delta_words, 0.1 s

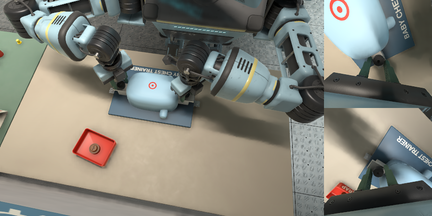R -162 668 374, 0 100 -1, 80 0 59, 34. L 74 669 324, 1 100 -1, 79 0 61, 35. Base. Camera 741, -2 92 38, 100 2 0

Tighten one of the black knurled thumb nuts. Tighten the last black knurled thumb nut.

R left 1 ccw 5 L right 1 away 1 ccw 15 B500500500
